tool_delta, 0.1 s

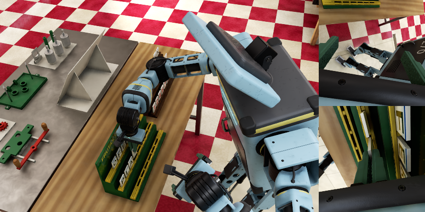R -161 1117 797, 1 100 -1, -95 1 32, 4. L 49 839 504, -14 71 69, 65 -46 60, 110. Base. Camera 1253, -3 73 68, 100 4 0

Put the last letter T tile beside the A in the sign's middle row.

R501500502499500500496 L500500500 B500500500
